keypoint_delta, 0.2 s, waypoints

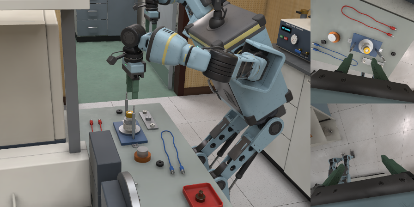R -5 501 2012, 0 100 0, -30 0 95, 110. L -61 534 1258, 0 100 0, -35 0 94, 55. Base. Camera 716, 2 42 91, 100 -4 0

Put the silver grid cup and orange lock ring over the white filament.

R500500500 L513489458501500500501500501 B500500500
